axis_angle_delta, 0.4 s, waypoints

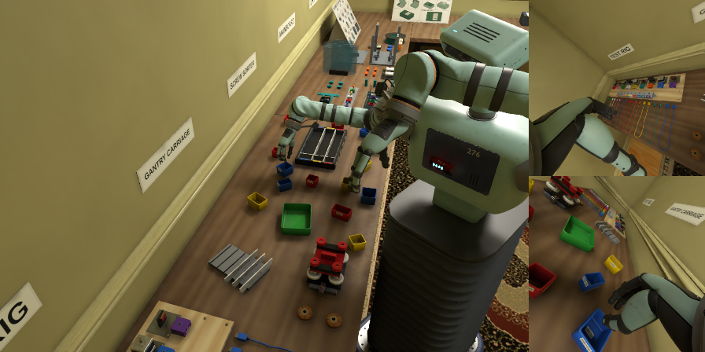R 110 -632 86, 6 3 -100, 99 11 7, 16, tips 12 25 105, 20 53 105, 5 54 105. L 468 -10 514, 0 1 -100, -100 0 0, 81, tips 13 10 103, 18 -89 104, 3 -90 105. Base. Camera 1019 351 985, -51 -63 -59, -76 65 -4

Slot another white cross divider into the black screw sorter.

right position: 10.7 1.3 -0.1; rotation: 0.03 0.04 -1.00 17.3; thumb: 0.0 0.0 0.0; index: 0.0 0.0 0.0; middle: 0.0 0.0 0.0
left position: 0.0 0.0 0.0
base: 0.0 0.0 0.0
